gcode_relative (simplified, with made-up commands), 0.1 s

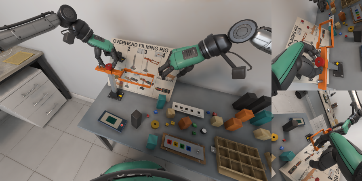R 425 -181 264, 33 3 -94, -1 100 3, 48, tips 15 16 124, 23 78 126, 6 79 125, -10 40 66, -21 40 59. L 545 82 241, -1 0 -100, -7 100 0, 27, tips 15 -25 124, 24 -68 125, 6 -66 125, -10 -41 61, -21 -40 56. Base. Head -5 46. Camera 115 -7 564, 63 -6 -78, -9 -100 1

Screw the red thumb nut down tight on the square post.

T1 G91 G1 X0.0 Y0.0 Z0.0 A0.0 B0.0 C0.0 S47.9
T2 G91 G1 X-0.3 Y-0.3 Z0.6 A-0.2 B0.2 C-9.3 S11.5
T2 M100 (thumb) -0.3 4.4 1.0
T2 M100 (index) 0.0 -3.0 0.3
T2 M100 (middle) 0.0 -2.5 -0.2
T2 M100 (ring) 0.0 0.0 1.9
